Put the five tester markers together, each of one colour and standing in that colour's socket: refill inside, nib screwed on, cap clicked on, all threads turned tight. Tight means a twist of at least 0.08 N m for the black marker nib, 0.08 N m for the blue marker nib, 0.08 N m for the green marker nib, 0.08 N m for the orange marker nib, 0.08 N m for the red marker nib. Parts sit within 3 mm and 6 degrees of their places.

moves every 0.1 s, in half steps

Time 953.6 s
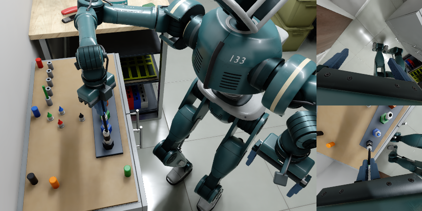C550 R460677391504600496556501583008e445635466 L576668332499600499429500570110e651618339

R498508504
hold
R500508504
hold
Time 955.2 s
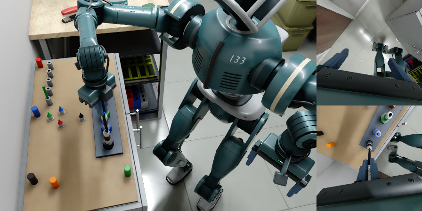C550 R460677391503600496556501583008e445635466 L576668332499600499429500570110e651618339

hold
R497508501
R496508500
R496508503
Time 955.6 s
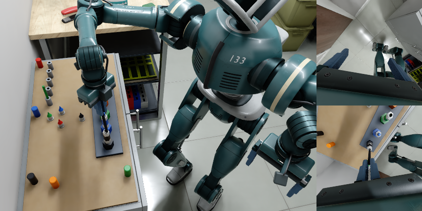C550 R460677391503600496556501583008e445635466 L576668332499600499429500570110e651618339

hold
R498508504
R498508504
R498508504
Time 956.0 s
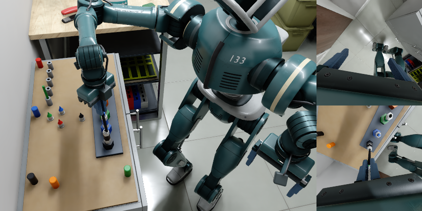C550 R460677391503600496556502583008e445635467 L576668332499600499429500570110e651618339

R500508504
hold
R501508503
R503508504
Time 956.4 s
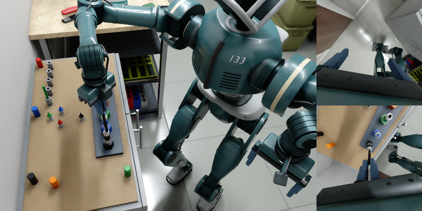C550 R460677392503600496556502583008e445635467 L576668332499600499429500570110e651618339

hold
R502508501
R503508499
R504508500
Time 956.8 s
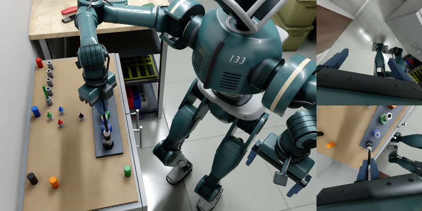C550 R460677392503600496556502583008e445635467 L576668332500600499429500570110e651618339

R504508500
R503508499
R504508497
R504508497
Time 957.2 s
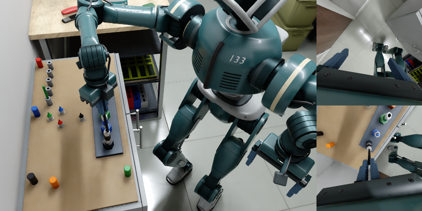C550 R461677391502600496556502583008e445635467 L576668332500600499429500570110e651618339

R504508497
R501508498
R499508497
R500508496
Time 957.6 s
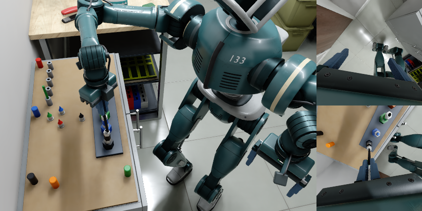C550 R461677391503600496556502583008e445635466 L576668332500600499429500570110e651618339

hold
R499508497
R496508498
hold
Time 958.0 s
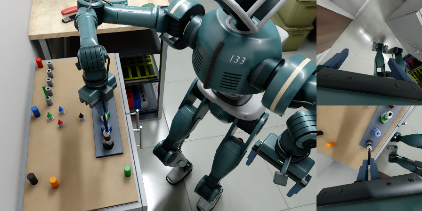C550 R461677390503600496556501583008e445635465 L576668332499600499429500570110e651618339

R498508499
R496508498
hold
R496508498
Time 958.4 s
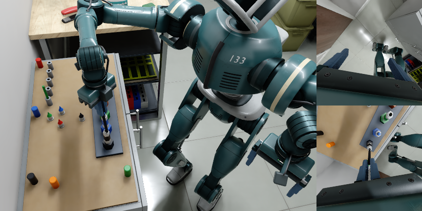C550 R460677390503600496556501583008e445635465 L576668332499600499429500570110e651618339

R496508500
R496508503
hold
R496508503
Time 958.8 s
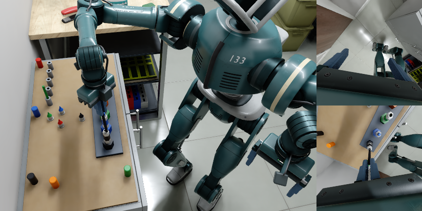C550 R460677391503600496556501583008e445635466 L576668332499600499429500570110e651618339

hold
R496508503
hold
R498508504
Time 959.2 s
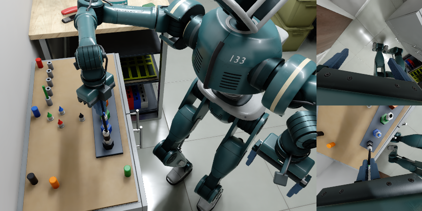C550 R459677391503600496556501583008e445635466 L576668332499600499429500570110e651618339

R500508504
R500508504
R500508504
R501508503
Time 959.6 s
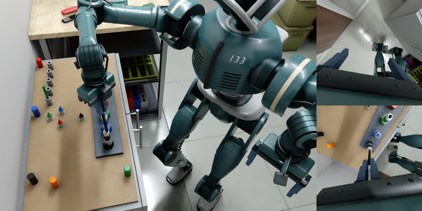C550 R460677392503600496556502583008e445635467 L576668332499600499429500570110e651618339

R502508501
R504508502
hold
R502508501
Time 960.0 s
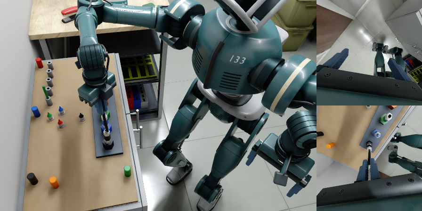C550 R460677392503600496556502583008e445635467 L576668332499600499429500570110e651618339

R504508502
hold
R503508499
R504508497
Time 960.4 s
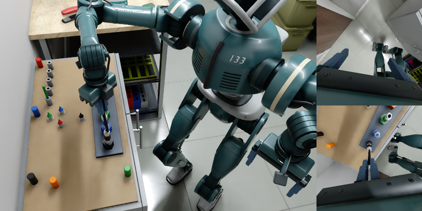C550 R460677392502600496556502583008e445635467 L576668332500600499429500570110e651618339

R505508498
hold
R504508497
R502508496
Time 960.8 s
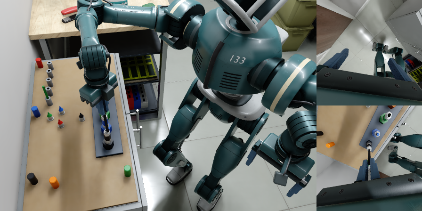C550 R461677391502600496556502583008e445635466 L576668332500600499429500570110e651618339

hold
R499508497
R497508496
hold
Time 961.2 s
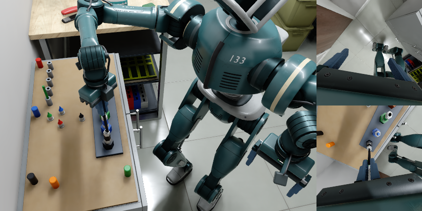C550 R461677391503600496556501583008e445635466 L576668332500600499429500570110e651618339

R498508499
R496508498
R496508500
R496508503
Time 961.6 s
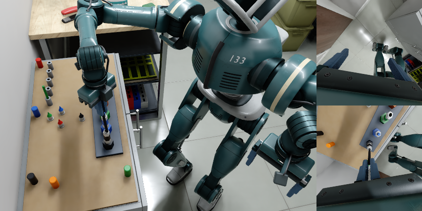C550 R460677391503600496556501583008e445635466 L576668332499600499429500570110e651618339

R498508504
R500508504
R501508503500502500500
R500508500500504500500
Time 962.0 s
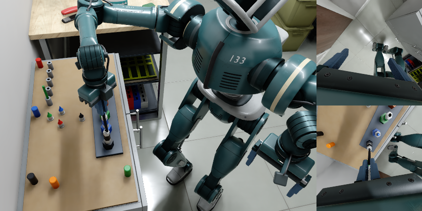C550 R460677391503600496557502582008e445635467 L576668332499600499429500570110e651618339

R500508500502502501500
R498508499502496501500
R497508501500492500500
R499508502500496500500
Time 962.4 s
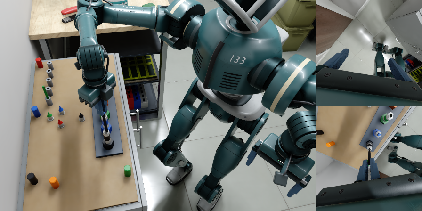C550 R460677391503600496554502584008e445636466 L576668332499600499429500570110e651618339

R501508503502504501500
R500508500502508501500
hold
R498508499501498498500
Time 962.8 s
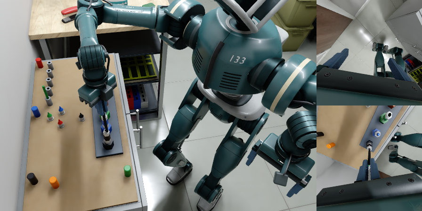C550 R460677391503600496557502582008e445635466 L576668332499600499429500570110e651618339

R498508499501492498500
hold
R499508502502504501500
R501508503502508501500
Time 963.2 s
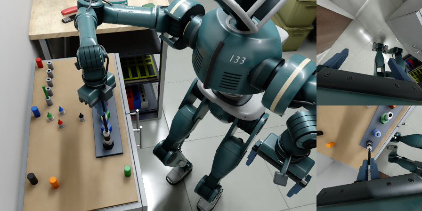C550 R460677391503600496556501583008e445636466 L576668332499600499429500570110e651618339

R500508500
R498508499500498500500
R497508501500494500500
R496508503
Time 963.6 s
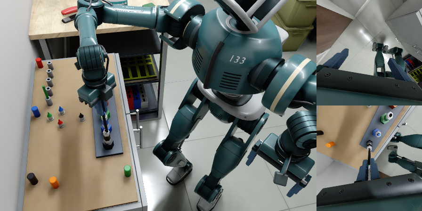C550 R460677391503600496555502583008e445636466 L576668332499600499429500570110e651618339

R498508504502500501500
R499508502502506501500
hold
R500508500500500500500
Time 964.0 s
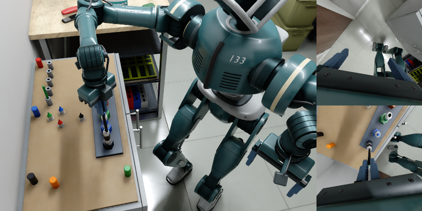C550 R460677391503600496557502582008e445636466 L576668332499600499429500570110e651618339

R501508503500494500500
R501508503502494501500
R500508500502500501500
R501508498502506501500
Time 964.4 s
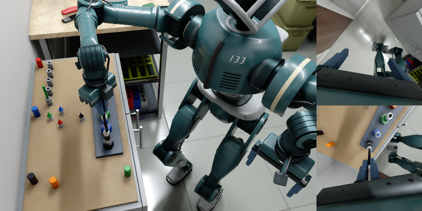C550 R460677391503600496555502583008e445636467 L576668332499600499429500570110e651618339

R501508498501508498500
R500508500501502498500
R498508499500494500500
R498508499502492501500
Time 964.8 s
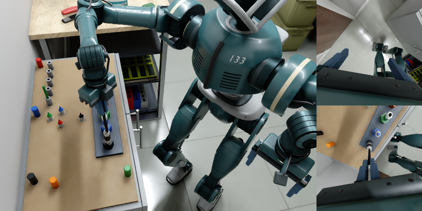C550 R460677391503600496555502584008e445636466 L576668332499600499429500570110e651618339

R498508499502498501500
R496508498500504500500
R496506498500508500500
R497508501
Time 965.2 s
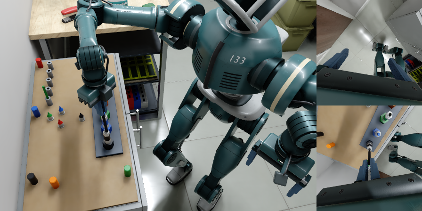C550 R460677391503600496557501582008e445636466 L576668332500600499429500570110e651618339

R499508502500496500500
R498508504500492500500
hold
R497508501502502501500
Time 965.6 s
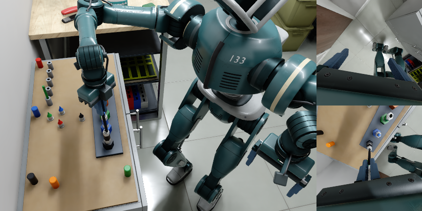C550 R460677391503600496555502584008e445636466 L576668332499600499429500570110e651618339

R499506502502506501500
R500508504502506501500
R502508505500500500500
R501508503500494500500
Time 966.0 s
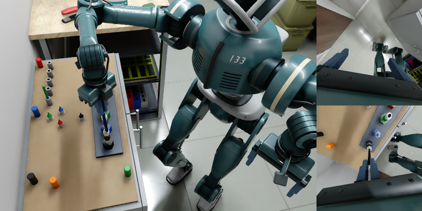C550 R460677392503600496556502583008e444636467 L576668332499600499429500570110e651618339

R502508501502494501500
R501508498502500501500
R501508498503506499500
R502508501501506498500
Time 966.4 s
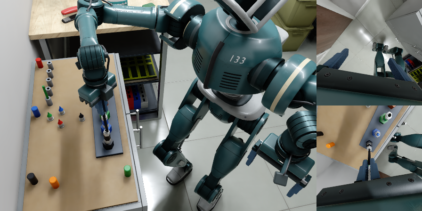C550 R460677391503600496557502582008e445636466 L576668332499600499429500570110e651618339

R502508501500502500500
R500508500502496501500
R499506497502492501500
R499508497501498498500
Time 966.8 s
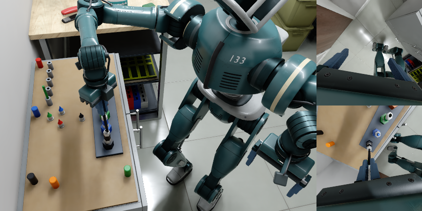C550 R461677391503600496554502584008e445636466 L576668332500600499429500570110e651618339

R499508497501504498500
R501508498500508500500
R501508498500504500500
R499506497500496500500
